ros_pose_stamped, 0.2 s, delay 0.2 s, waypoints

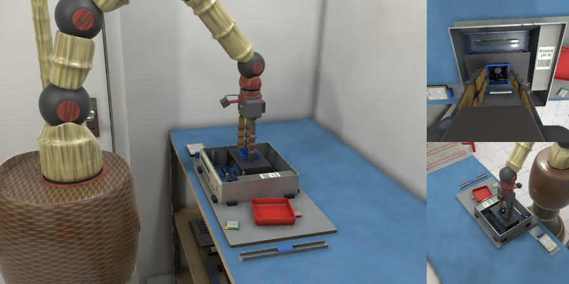R 564 121 108, 0 0 -100, 4 -100 0, 54. Camera 184 -1145 686, 19 90 -39, 98 -20 1
pose: {position: {x: 0.5638, y: 0.1206, z: 0.1082}, orientation: {x: 1.000, y: 0.022, z: 0.002, w: 0.000}}
gripper: {position: 0.0541}

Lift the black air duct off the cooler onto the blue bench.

pose: {position: {x: 0.5638, y: 0.1208, z: 0.1133}, orientation: {x: 1.000, y: 0.021, z: 0.002, w: 0.000}}
gripper: {position: 0.0501}
